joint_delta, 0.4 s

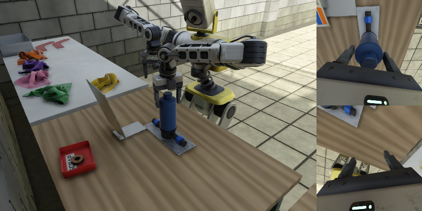R joints 124 25 -101 120 -61 79 -127, 305 -48 193, 0 0 -100, 59 -81 0, 82. L joints 120 43 -110 111 111 -84 135, 402 166 174, 0 0 -100, -95 30 0, 82. Torso joints 392. Base. Camera 929 794 644, -52 -69 -51, -79 62 -3

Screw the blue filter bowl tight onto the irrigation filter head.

R499500499501498498501500 L514496482501507512630463 T501 B500500500
